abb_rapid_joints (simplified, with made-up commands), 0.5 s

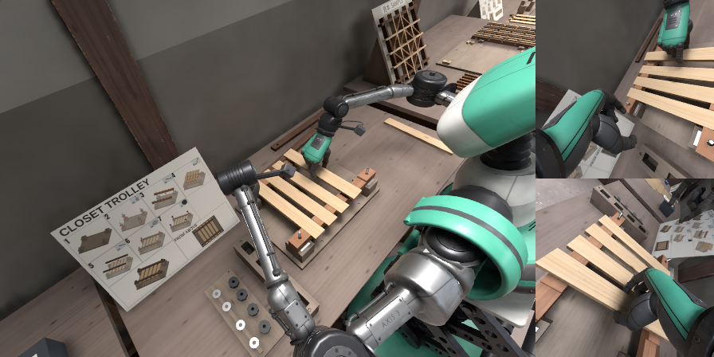R joints 106 23 -85 92 100 -67 -21, 498 69 110, 1 -13 -99, 2 99 -13, 22, tips 16 21 124, 16 72 125, 6 45 63, -10 43 56, -22 41 51. L joints 96 86 -59 107 104 -74 -12, 507 347 217, 0 0 -100, -82 57 -1, 30, tips 15 -16 124, 15 -78 125, 6 -44 74, -10 -40 66, -21 -39 60. Torso joints 140. Base. Camera 127 580 758, 54 -41 -73, -69 -72 -10
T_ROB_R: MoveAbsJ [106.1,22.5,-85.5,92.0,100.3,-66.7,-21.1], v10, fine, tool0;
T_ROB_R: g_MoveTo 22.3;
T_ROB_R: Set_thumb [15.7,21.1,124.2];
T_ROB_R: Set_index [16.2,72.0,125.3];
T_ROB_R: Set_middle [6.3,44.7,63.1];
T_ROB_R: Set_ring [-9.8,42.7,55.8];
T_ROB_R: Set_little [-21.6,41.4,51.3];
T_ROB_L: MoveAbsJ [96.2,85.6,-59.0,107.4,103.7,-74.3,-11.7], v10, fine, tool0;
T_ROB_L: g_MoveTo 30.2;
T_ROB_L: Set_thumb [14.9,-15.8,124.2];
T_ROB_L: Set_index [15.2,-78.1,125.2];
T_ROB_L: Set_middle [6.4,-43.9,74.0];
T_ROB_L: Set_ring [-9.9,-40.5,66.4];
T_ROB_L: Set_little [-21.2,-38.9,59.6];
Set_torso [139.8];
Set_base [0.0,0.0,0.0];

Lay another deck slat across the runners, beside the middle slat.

T_ROB_R: MoveAbsJ [105.4,22.0,-85.8,91.8,99.5,-66.0,-21.0], v20, fine, tool0;
T_ROB_R: g_MoveTo 7.4;
T_ROB_R: Set_thumb [19.7,44.1,118.2];
T_ROB_R: Set_index [17.8,49.4,118.2];
T_ROB_R: Set_ring [-10.0,42.1,56.1];
T_ROB_R: Set_little [-20.9,40.6,52.0];
T_ROB_L: g_MoveTo 30.0;
T_ROB_L: Set_thumb [14.8,-16.1,124.2];
T_ROB_L: Set_index [15.3,-78.2,125.2];
T_ROB_L: Set_middle [6.4,-43.9,74.1];
T_ROB_L: Set_ring [-10.0,-40.5,66.4];
T_ROB_L: Set_little [-20.9,-38.9,59.6];
